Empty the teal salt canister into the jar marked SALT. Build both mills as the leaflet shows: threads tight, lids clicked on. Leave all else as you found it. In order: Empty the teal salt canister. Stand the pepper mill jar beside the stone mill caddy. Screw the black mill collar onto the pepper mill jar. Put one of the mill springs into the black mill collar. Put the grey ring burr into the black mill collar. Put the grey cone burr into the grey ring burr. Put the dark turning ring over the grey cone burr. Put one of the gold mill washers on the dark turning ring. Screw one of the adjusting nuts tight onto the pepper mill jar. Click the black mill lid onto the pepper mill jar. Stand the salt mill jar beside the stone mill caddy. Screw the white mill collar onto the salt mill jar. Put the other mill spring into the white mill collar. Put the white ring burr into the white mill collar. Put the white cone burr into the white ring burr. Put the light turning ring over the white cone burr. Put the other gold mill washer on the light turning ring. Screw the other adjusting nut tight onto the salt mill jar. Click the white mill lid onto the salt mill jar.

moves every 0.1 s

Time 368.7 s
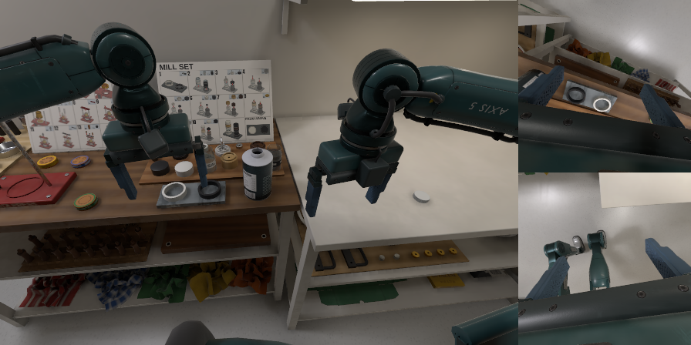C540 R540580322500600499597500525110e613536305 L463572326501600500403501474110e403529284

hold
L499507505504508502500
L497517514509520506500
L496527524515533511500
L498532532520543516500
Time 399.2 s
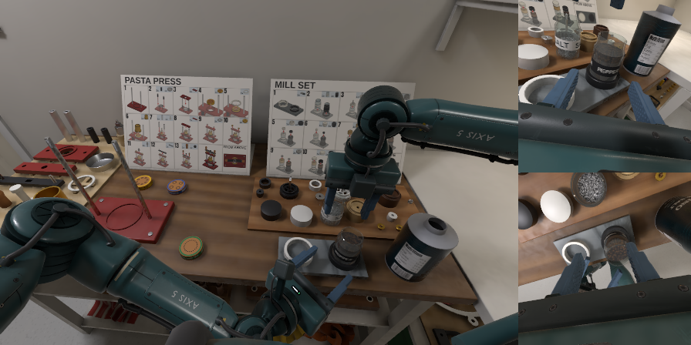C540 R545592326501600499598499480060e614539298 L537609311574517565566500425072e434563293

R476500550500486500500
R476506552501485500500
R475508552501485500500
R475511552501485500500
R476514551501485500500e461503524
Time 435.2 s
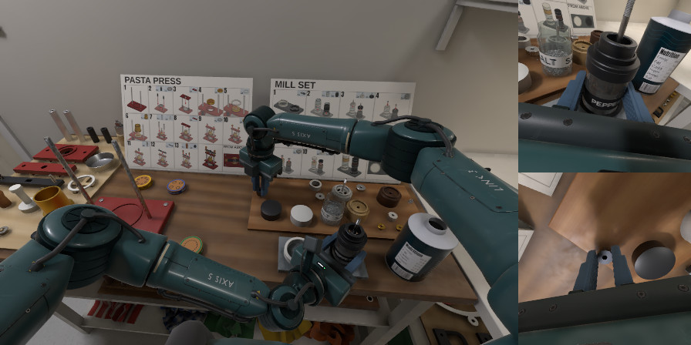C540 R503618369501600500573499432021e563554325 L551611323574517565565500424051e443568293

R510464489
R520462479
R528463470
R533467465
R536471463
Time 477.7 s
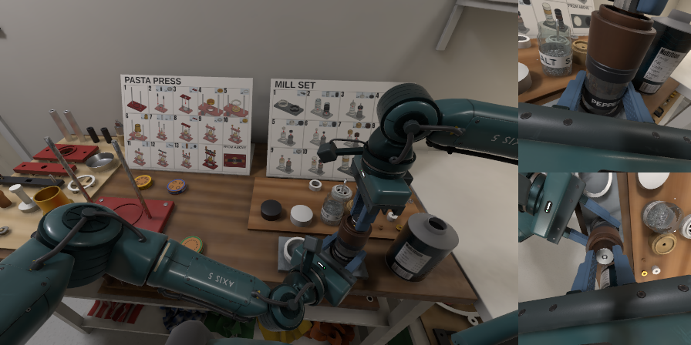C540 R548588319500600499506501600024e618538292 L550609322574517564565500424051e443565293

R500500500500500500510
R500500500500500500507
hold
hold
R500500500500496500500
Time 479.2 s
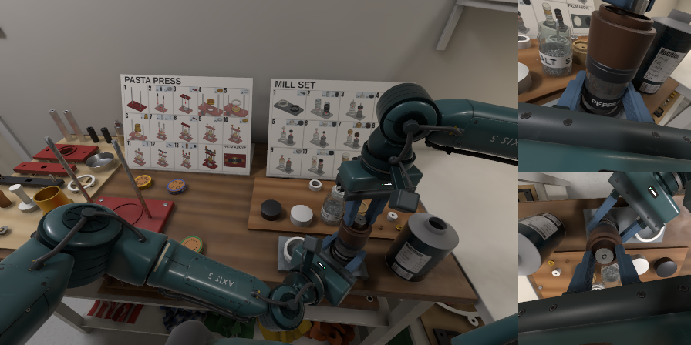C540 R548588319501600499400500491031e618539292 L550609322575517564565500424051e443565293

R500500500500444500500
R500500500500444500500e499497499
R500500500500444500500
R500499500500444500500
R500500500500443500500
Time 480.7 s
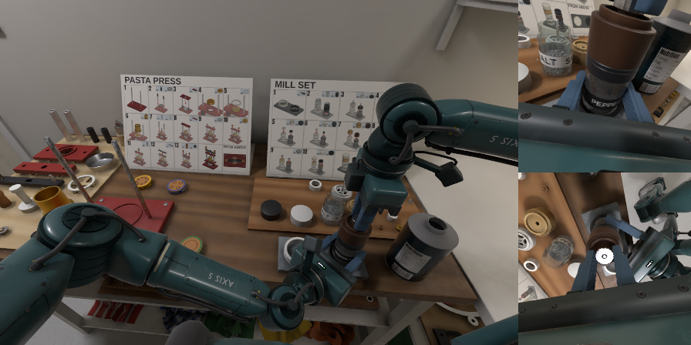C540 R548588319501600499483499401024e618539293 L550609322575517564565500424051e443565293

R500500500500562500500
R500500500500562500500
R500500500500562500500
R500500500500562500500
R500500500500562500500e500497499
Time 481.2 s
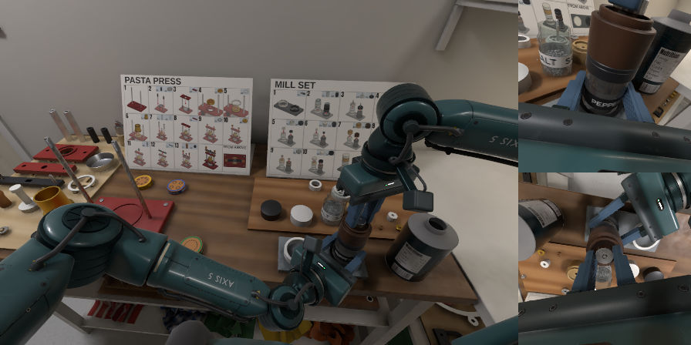C540 R548588319500600499402500481024e618540292 L550609322575517564565500424051e443565293

R500500500500562500500
R500500500501562500500
R500500500500562500500
R500500500500560500500
R500500500500548500500
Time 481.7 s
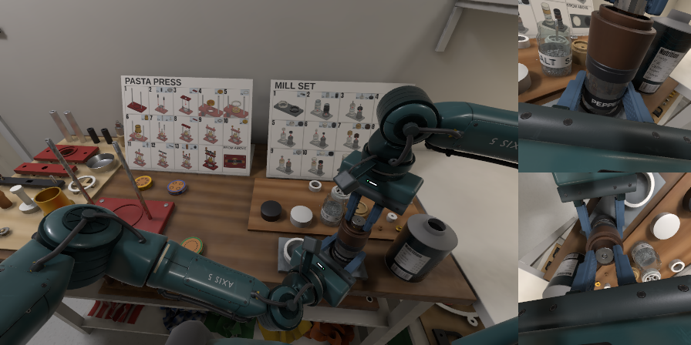C540 R542591317500600499429501571025e612542290 L543612320575517564565500424051e436568290

R499500500500534500500
R500500500500526500500e499496501 Le500500501
R500500500500524500500
R500500500500516500500
hold
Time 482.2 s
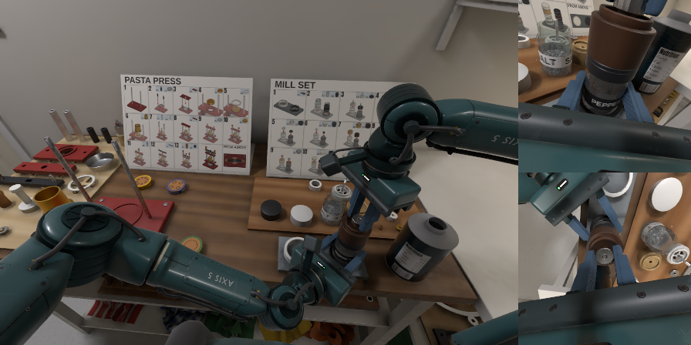C540 R548588319500600499470501595025e618538292 L550609322575517564565500424051e443565293

hold
R500500500500500500510
R500500500500500500508
hold
hold
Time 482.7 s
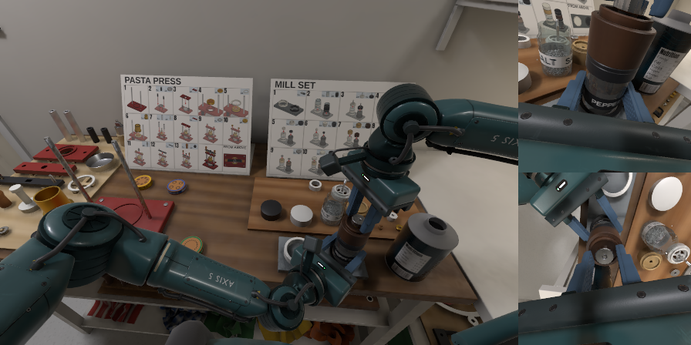C540 R548588319500600499470501596033e618538292 L550609322575517564565500424051e443565293

hold
hold
R500489500
R499480501
R493479506500498500500
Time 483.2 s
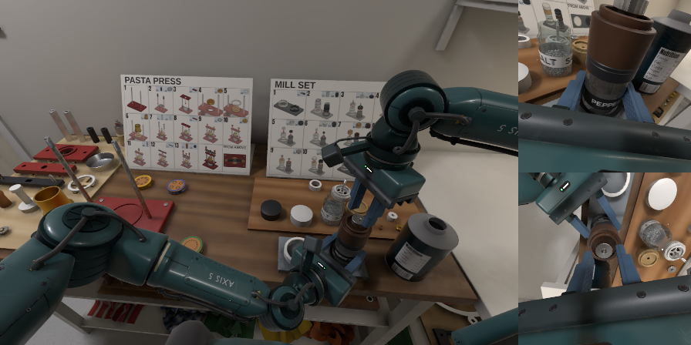C540 R548584319500600500470501596033e618537293 L550609322575517564565500424051e443565293

R486487512500495500536
R475499521500490500500
R467511528500487500500
R463520531500486500500
R463524531500486500500
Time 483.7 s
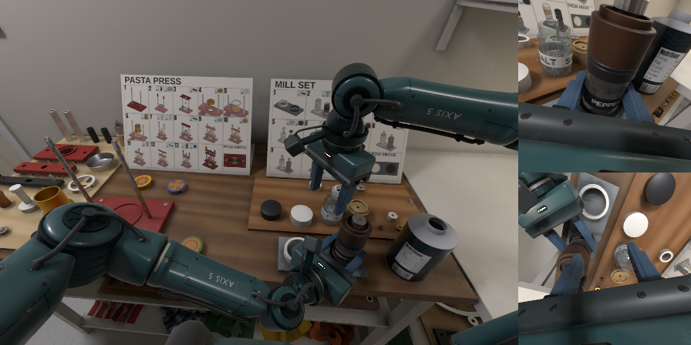C540 R533586332501600499452501588067e606537306 L550609322575517564565500424051e443565293

R464528531500486500500e464508527
R464530530501486500500e464508524
R465531529501486500500
R467532528501487501500
R471532525501489501500
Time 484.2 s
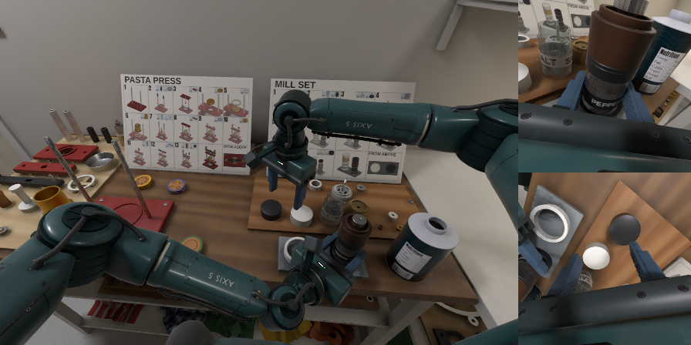C540 R515602347501600499432501574069e586542319 L550609322575517564565500424051e443565293

R477531521501491500500
R485525514501494500500
R492517507501497501500
R498508503
hold
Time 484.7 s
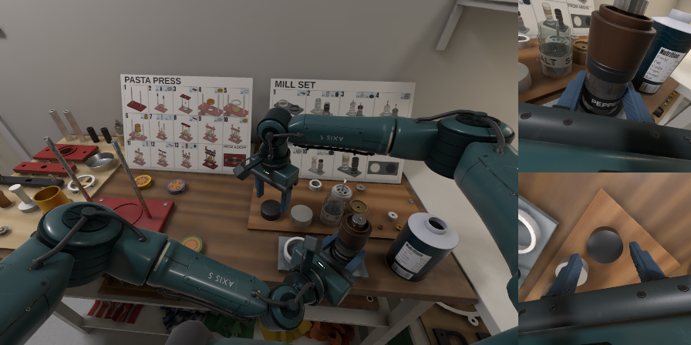C540 R510611352501600500427500568069e578548322 L550609322575517564565500424051e443565293

R500500500500500500500
hold
R500502500
R500511500
R500520500
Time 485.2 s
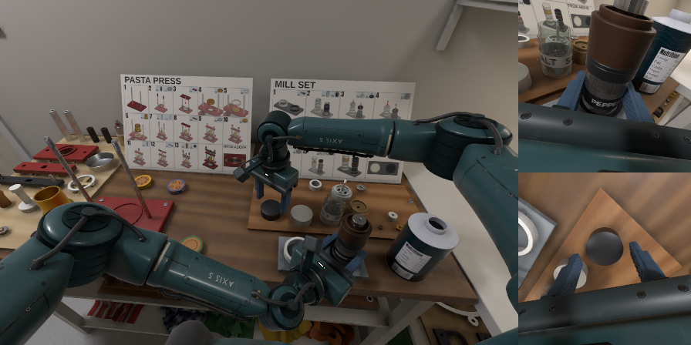C540 R510614351501600500427501568069e578548322 L550609322575517564565500424051e443565293

R500521500
R500515500
R500508500
R500503500
hold
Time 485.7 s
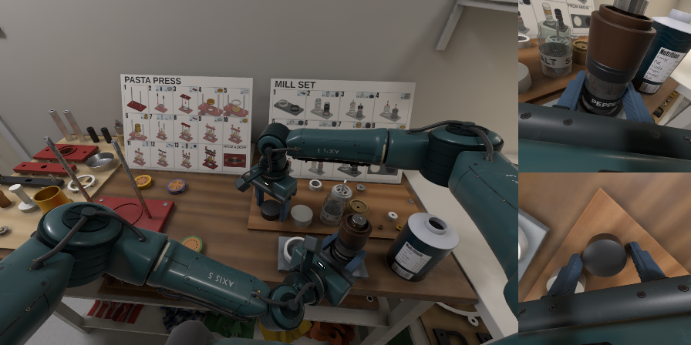C540 R510620351501600500427501568069e577551321 L550609322575517564565500424051e443565293

R500500500500500500460
R500500500500500500460
R500500500500500500460
R500500500500500500460
R500500500500500500490
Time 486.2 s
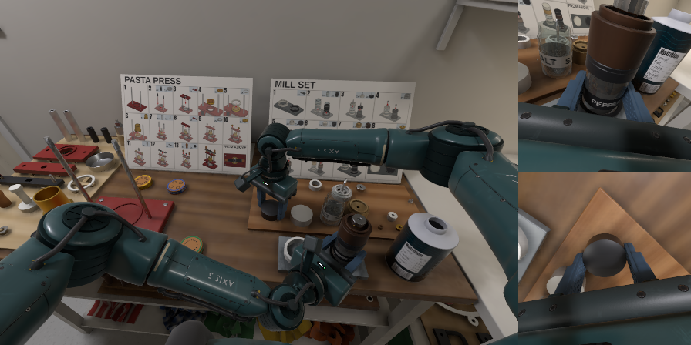C540 R510620351501600500427501568055e577552321 L550609322575517564565500424051e443565293

R500500500500500500490
R500500500500500500490
hold
hold
hold
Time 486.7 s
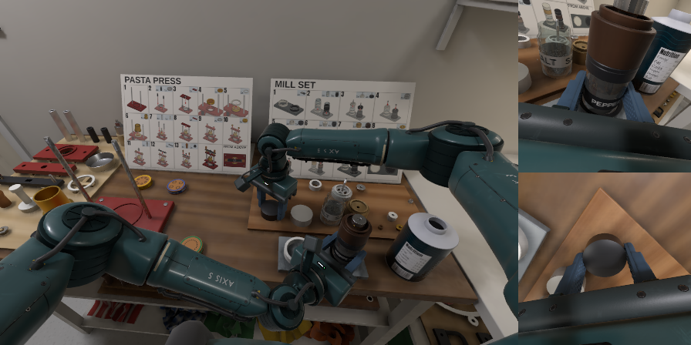C540 R510620351501600500427501568055e577552321 L550609322575517564565500424051e443565293

hold
R501487500
R503474498
R510462491
R520458482
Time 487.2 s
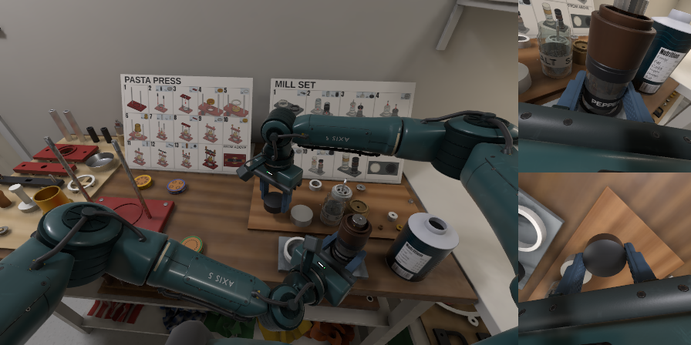C540 R511611350500600500427500568055e580548321 L550609322575517564565500424051e443565293

R528457476
R533460473e535479485
R536464470
R537467468
R538469467
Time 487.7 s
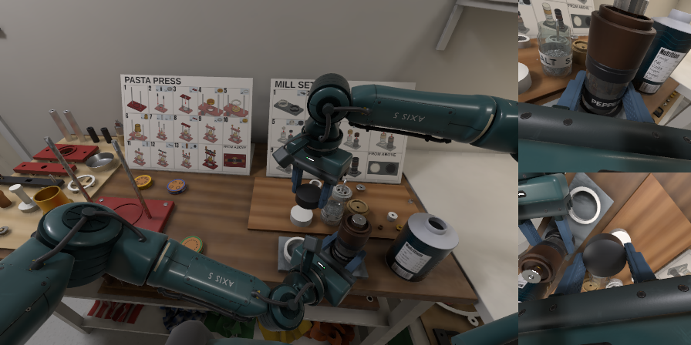C540 R528590336500600500427500568055e599538311 L550609322575517564565500424051e443565293

R539471467
R539477467
R536483469
R528495476
R518505485
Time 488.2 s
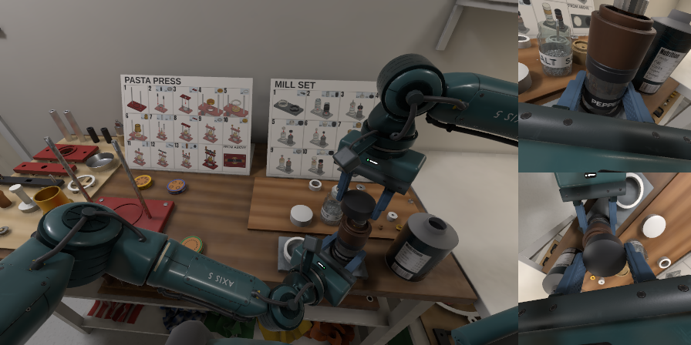C540 R546580321500600500427500568055e616536295 L550609322574517564565500424051e443565293

R508506493
hold
R500500500
hold
R500502500
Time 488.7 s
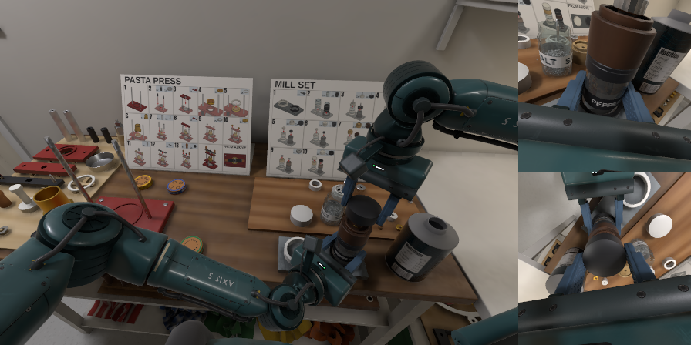C540 R548581319500600499427501568055e618537293 L550609322575517564565500424051e443565293

R500510500
R500517500
R500517500
R500512500
hold
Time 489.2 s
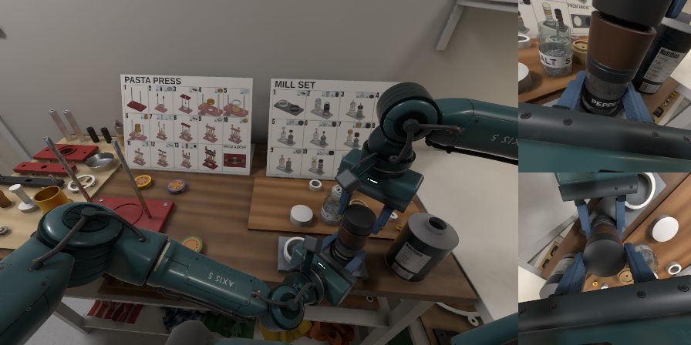C540 R548588319500600499427501568055e618539292 L550609322575517564565500424051e443565293

R500502500
hold
hold
R500503500
R500505500
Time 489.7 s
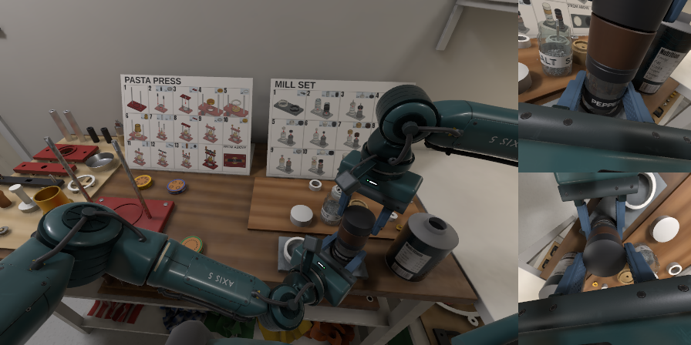C540 R548589319500600499427501568055e618539292 L550609322575517564565500424051e443565293

R500507500
R500509500
hold
L500500500
R500504500
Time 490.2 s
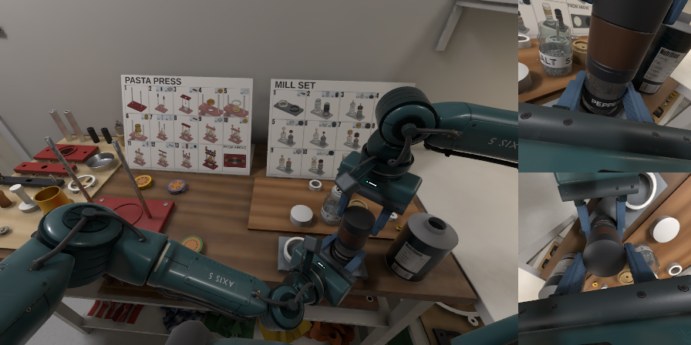C540 R548589319500600500427501568055e618539293 L550609322575517564565500424051e443565293

R500501500
R500498500
R500496500
hold
hold
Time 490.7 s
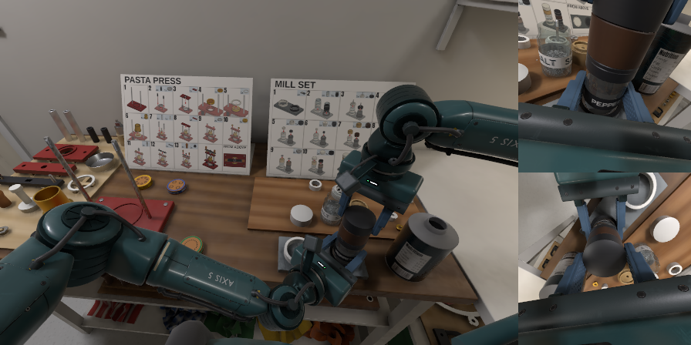C540 R548589319500600499427501568055e618539292 L550608322575517564565500424051e443565293

hold
R499499500
R499501500500500500510 L499502500500500500521
R500501500500500500509
hold
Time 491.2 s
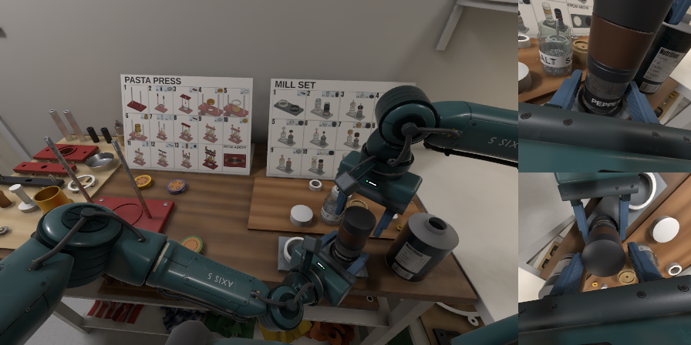C540 R548589319501600500427501568064e618539293 L550609322575517564565500424067e443565293

hold
R500500500
hold
hold
hold
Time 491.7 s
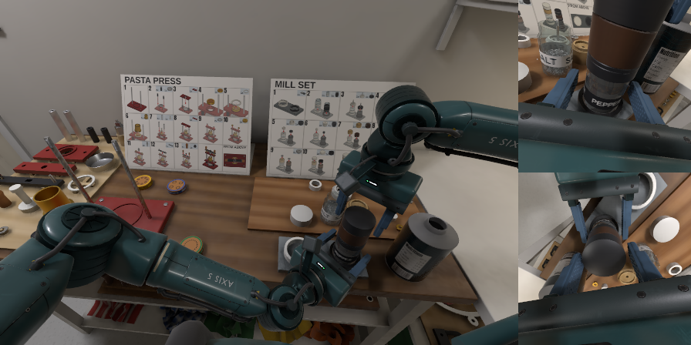C540 R548589319501600500427501568064e618539293 L550609322575517564565500424072e443565293

R500489500 L490500492
R500478500 L479500483
R499474503500498500500e497490503 L468500478
R499479508499496500500 L461500479500501500500
R499489518499491500500 L453500488500503500500
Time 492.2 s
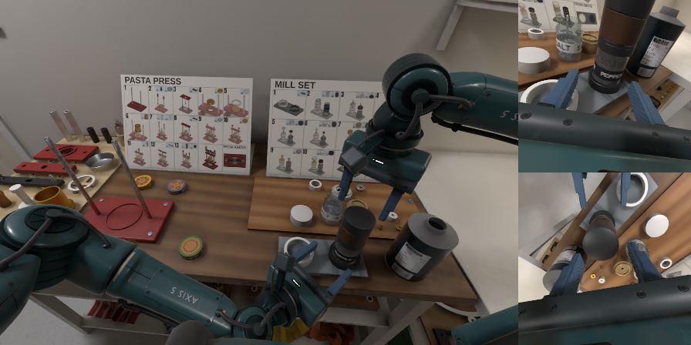C540 R548580320500600499425501566064e617536294 L538609314575517564565500424072e432565292

R499499526500486500500 L449500498500504500500
R499509531500483500500 L450500504500505500500
R499515533500482500500 L456500504500505500500e451495480
R500520533500481500500 L467501503e462502480
R499524533501482500500 L479501502500502500500e476501486
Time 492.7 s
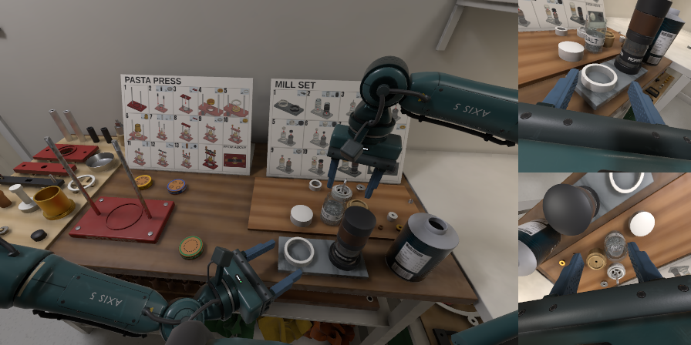C539 R548582336501600498407501538064e613535299 L514606313579517559560500420072e407558282

R499529529501484500500 L491500501e490499494
R500531524501487500500 Le497498499
R500525515501491500500
R500517507
R499508502
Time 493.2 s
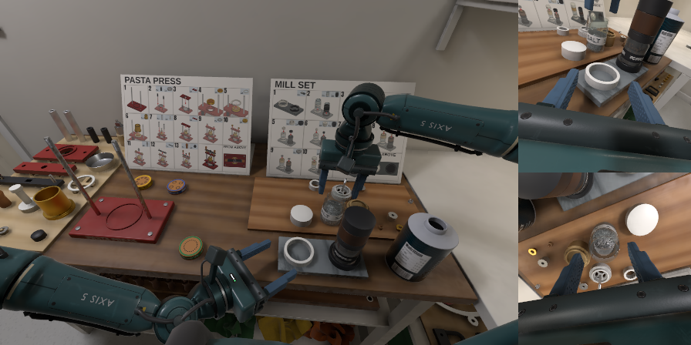C540 R548598346501600499403501522064e609542303 L512609315580517558558500419072e404561283

R500503501
hold
R500500500500500500500
R500501500
R501510501
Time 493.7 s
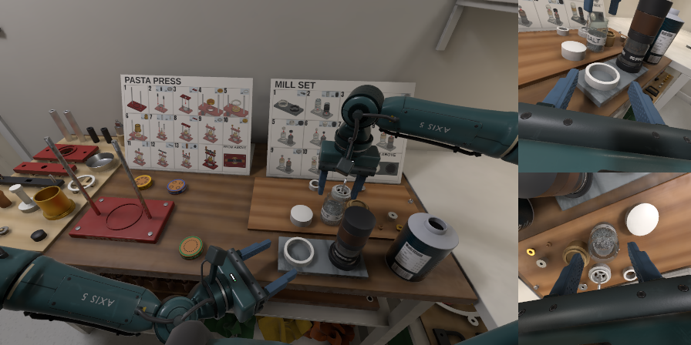C540 R548599346501600500403501522064e609542303 L512609315580517558559500419072e404561283

R503520501
R503525501
R501523501
R499517500
R500511500
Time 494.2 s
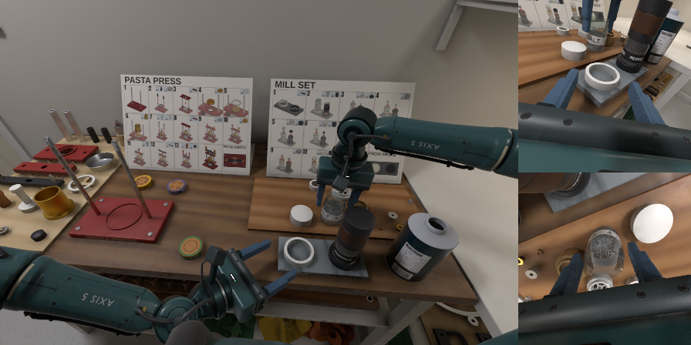C540 R548609346501600499403501522064e609546303 L512609315580517558559500419072e404561283

R500505500
hold
hold
R500500500500500500460
R500500500500500500460
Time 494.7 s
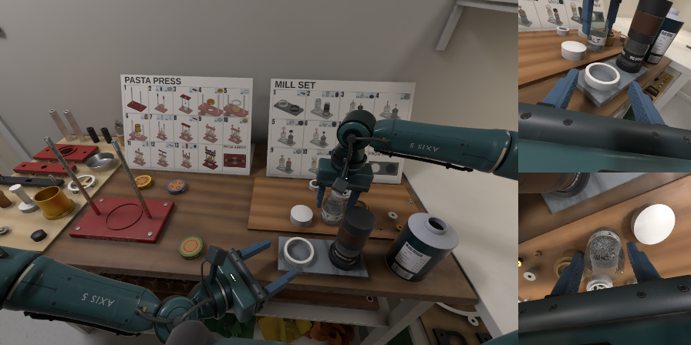C540 R548610346501600499403501522057e609546303 L512609315580517558559500419072e404561283

R500500500500500500460
R500500500500500500460
R500500500500500500490
R500500500500500500490
R500500500500500500490
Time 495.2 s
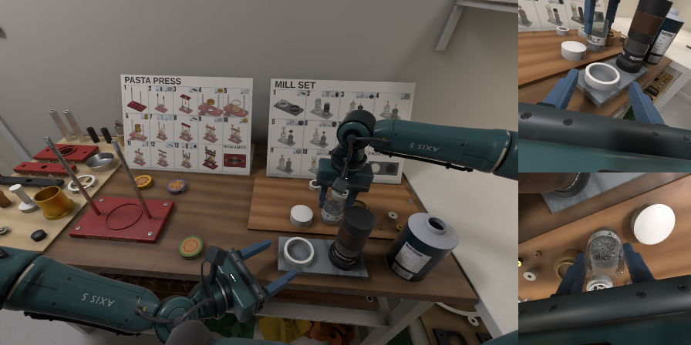C540 R548610346501600499403501522052e609546303 L512609315580517558559500419072e404561283

hold
hold
hold
hold
R500488499
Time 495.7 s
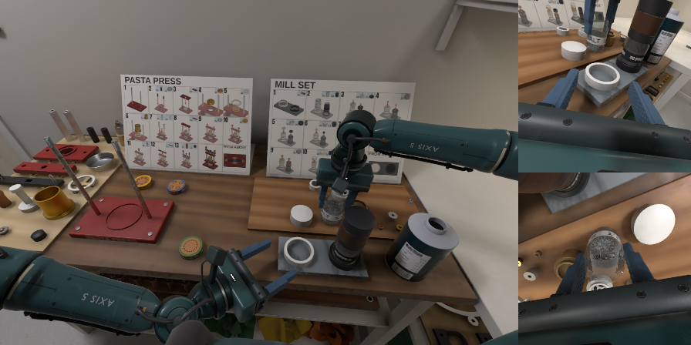C540 R548610346501600499403501522052e609546303 L512609315580517558559500419072e404561283

R498477497
R488471489e499489502
R478474477e497489504
R469480467
R463488461
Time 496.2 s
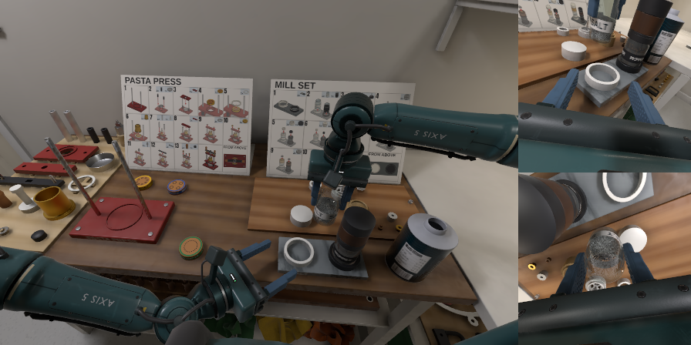C540 R538598336501600500403501522052e607542305 L512609315580517558559500419072e404561283

R462497459
R464503462
R473508471
R482510481
R492507491
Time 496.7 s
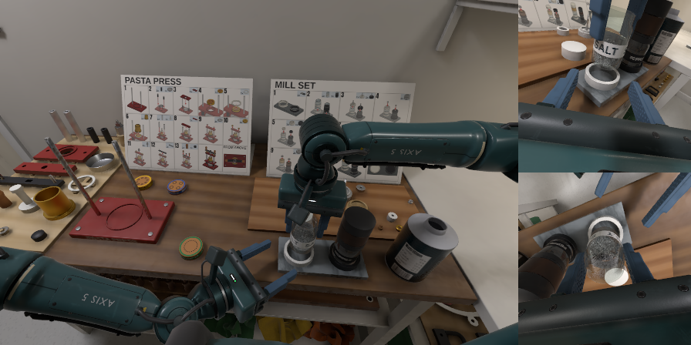C540 R524601321501600500403501522052e598544312 L512609315580517558559500419072e404561283

hold
hold
hold
R499506500
R499513500
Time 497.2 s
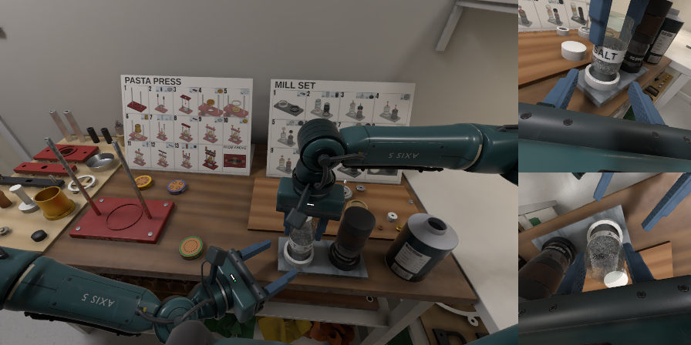C540 R524602321501600499403501522052e598545312 L512609315580517558559500419072e404561283

R500514500
R500509501
hold
hold
hold
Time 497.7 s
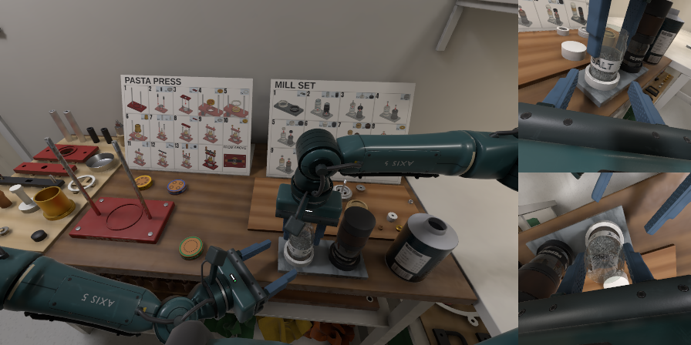C540 R523606321501600499403501522052e598547312 L512609315580517558559500419072e404561283

R500505499e501499500
R500511499500500500510e501501500
R500509500500500500508
hold
hold
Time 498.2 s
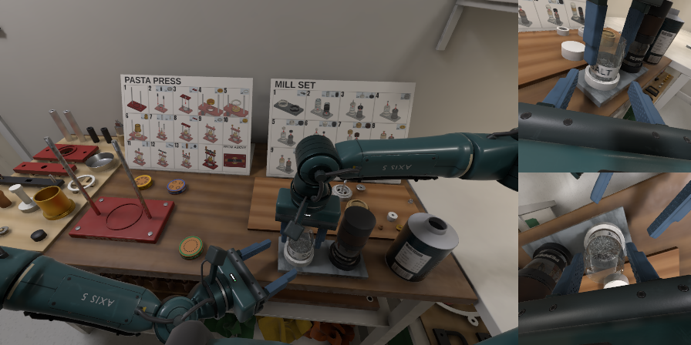C540 R523609321501600499403501522060e598547312 L512609315580517558559500419072e404561283

hold
hold
hold
R500486500
R501472500
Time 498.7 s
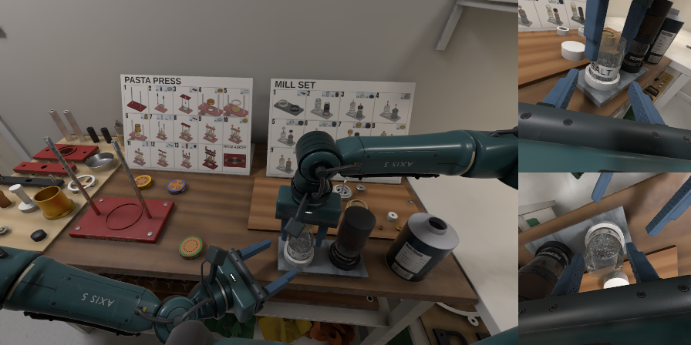C540 R523605321501600499403501522060e598546312 L512609315580517558559500419072e404561283

R501464501500497500500
R504465505500492500500
R511472515500477500500
R520482525500461500509
R525492531500451500500
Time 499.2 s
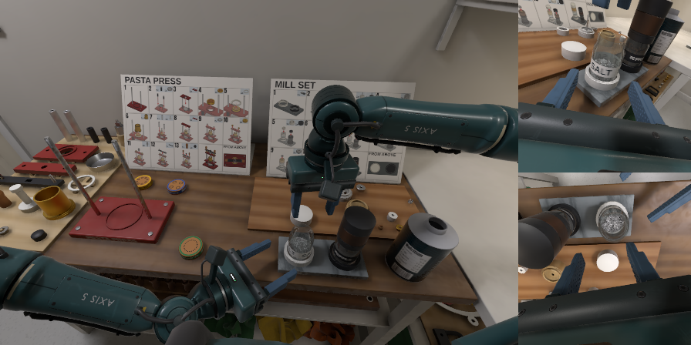C540 R528592327500600500400500491060e601540310 L512609315580517558559500419072e404561283

R526497533500448500500e512497489
R526501534500447500500e510499492
R526503534500447500500e508500493
R526506533500447500500e506502495 L500500500
R526507533500446500500e504502496
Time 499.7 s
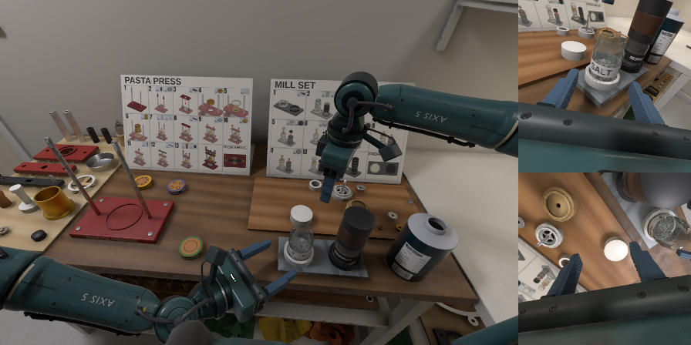C540 R543593346500600499456499410069e606540306 L512609315580517558559500419072e404561283

R527509534500446500500e503502498
R527510534501445500500
R527511534501445500500
R527513534501445500500
R524514531500450500500
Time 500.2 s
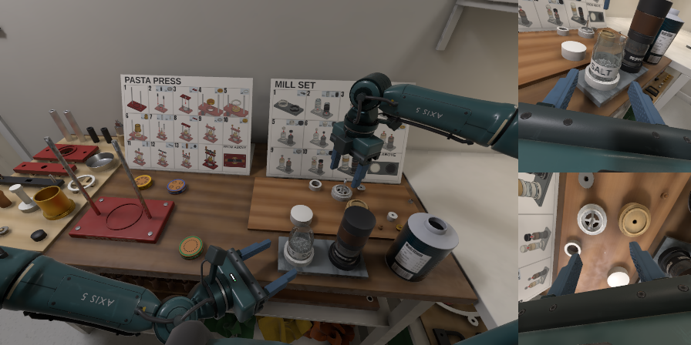C540 R558599363501600499550499413069e606542306 L512609315580517558559500419072e404561283

R518514524500462500500
R511511515501476500500
R505506507501488500500
hold
hold
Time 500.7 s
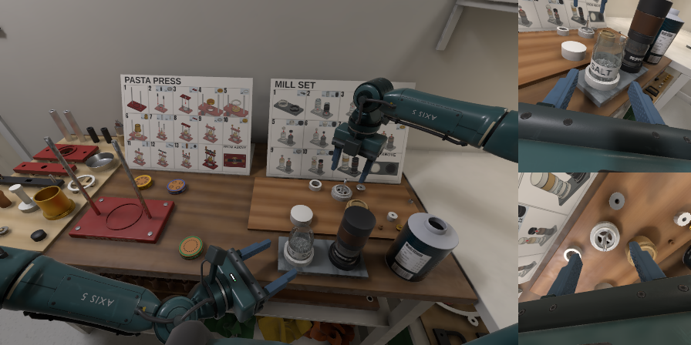C540 R562602368501600499574499432069e605544307 L512609315580517558559500419072e404561283

R500510499 L511500508
R500521499 L522500516
R500530500 L528500519
R500531501 L526500518
R500527500 L519500513
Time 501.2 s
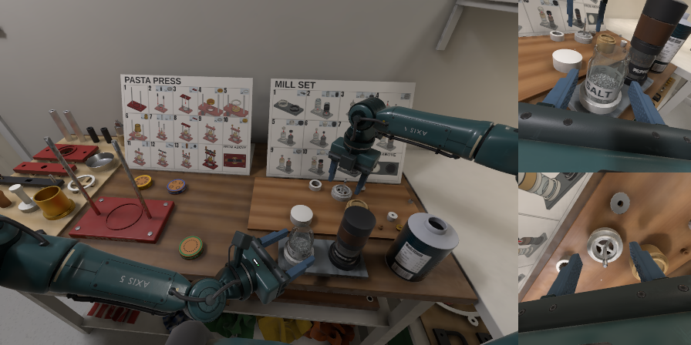C540 R562614368501600499573499432069e604547307 L523609322580517558558500419072e413562287

R500521499 L512500509e513501505
R499514500 L505500504e507499503
R500509500 Le504498502
hold
R500501500
